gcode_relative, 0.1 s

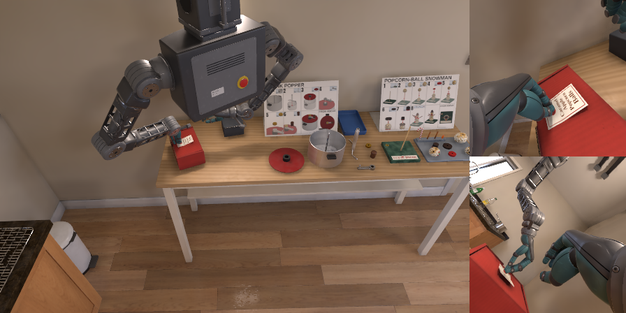R 323 -81 196, 54 66 -52, 0 62 79, 16, tips 15 31 124, 21 62 126, 4 63 125, -12 63 121. L 360 75 101, -2 -8 -100, -97 22 0, 0, tips 13 -46 123, 21 -51 125, 4 -52 124, -12 -51 122. Base. Camera -943 488 1221, 63 -36 -69, -54 -84 -6

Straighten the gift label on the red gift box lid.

T1 G91 G1 X0.0 Y0.0 Z0.0 A0.0 B0.0 C0.0 S16.9
T2 G91 G1 X-1.6 Y-5.3 Z1.0
